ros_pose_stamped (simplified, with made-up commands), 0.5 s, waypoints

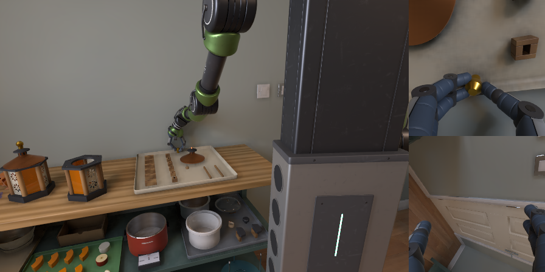R 476 -258 247, 84 -8 -54, 53 -5 84, 126, tips 0 -75 146, 12 74 147, -12 74 147. L 674 472 34, 21 0 -98, 0 100 0, 12, tips 0 13 144, 12 -16 146, -12 -16 146. Base. Camera -594 288 487, 96 1 -29, 0 -100 -3
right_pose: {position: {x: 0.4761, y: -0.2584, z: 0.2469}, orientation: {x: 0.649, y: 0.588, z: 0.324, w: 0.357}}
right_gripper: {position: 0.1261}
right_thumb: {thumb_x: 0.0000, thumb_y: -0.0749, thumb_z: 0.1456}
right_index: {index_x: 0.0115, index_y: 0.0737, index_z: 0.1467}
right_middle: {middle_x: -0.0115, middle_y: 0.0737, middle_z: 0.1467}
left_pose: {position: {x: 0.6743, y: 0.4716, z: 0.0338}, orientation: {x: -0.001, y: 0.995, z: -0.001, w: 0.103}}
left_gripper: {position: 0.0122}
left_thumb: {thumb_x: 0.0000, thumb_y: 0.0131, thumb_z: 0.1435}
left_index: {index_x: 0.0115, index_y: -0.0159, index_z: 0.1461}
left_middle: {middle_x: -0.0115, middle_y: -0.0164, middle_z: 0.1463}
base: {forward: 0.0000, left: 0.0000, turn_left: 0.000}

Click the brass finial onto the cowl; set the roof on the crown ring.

right_index: {index_x: 0.0115, index_y: 0.0736, index_z: 0.1468}
right_middle: {middle_x: -0.0115, middle_y: 0.0736, middle_z: 0.1468}
left_pose: {position: {x: 0.6743, y: 0.4714, z: 0.0667}, orientation: {x: -0.001, y: 0.995, z: -0.001, w: 0.103}}
left_gripper: {position: 0.0000}
left_thumb: {thumb_x: 0.0000, thumb_y: -0.0169, thumb_z: 0.1255}
left_index: {index_x: 0.0115, index_y: 0.0130, index_z: 0.1321}
left_middle: {middle_x: -0.0115, middle_y: 0.0136, middle_z: 0.1313}
